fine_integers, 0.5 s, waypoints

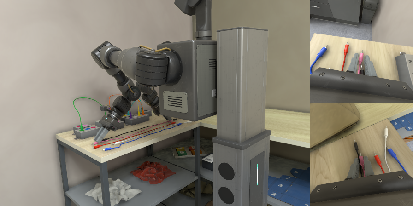R 481 -211 25, -10 -62 -78, -99 15 0, 16. L 471 279 22, 5 70 -71, 100 -7 0, 19. Base. Camera -517 761 380, 74 -64 -18, -66 -75 -5
48098,-21149,2478,16702,-19480,5851,1608,47095,27899,2218,-18378,-17118,-7500,1943,0,0,0

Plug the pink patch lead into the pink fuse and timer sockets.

46876,-20712,2067,16675,-19476,5953,1555,47099,27909,1436,-18294,-17037,-7620,43,-1,0,-2
